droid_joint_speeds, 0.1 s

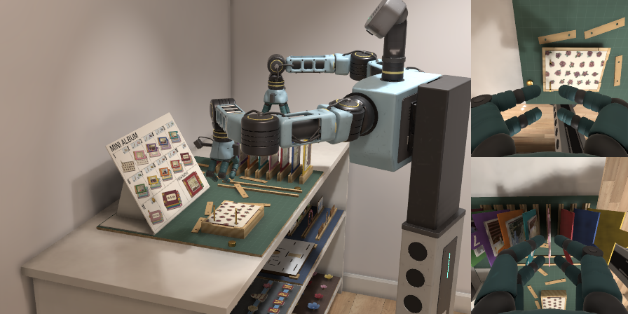R joints 98 29 -98 65 -82 89 19, 587 -190 1025, 0 0 -100, -96 -29 0, 13, tips 19 -15 131, 19 15 132, -19 15 132, -19 -15 132. L joints 100 79 -101 118 -89 87 -34, 408 330 991, 0 0 -100, 29 -96 0, 21, tips 19 19 109, 19 -18 109, -19 -18 109, -19 18 109. Torso joints 729. Base. Camera -729 1712 1669, 59 -74 -32, -79 -62 0

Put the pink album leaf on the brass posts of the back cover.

[-0.12, 0.00, -0.04, 0.01, -0.06, -0.13, 0.02, 0.88, 0.000, 0.000, 0.000, 0.000, 0.000, 0.000, 0.000, 0.000, 0.000, 0.000, 0.000, 0.000, 0.00, 0.01, 0.00, 0.01, 0.00, 0.00, 0.00, 0.82, 0.000, 0.000, 0.000, 0.000, 0.000, 0.000, 0.000, 0.000, 0.000, 0.000, 0.000, 0.000, 0.000, 0.000, 0.000, 0.00]
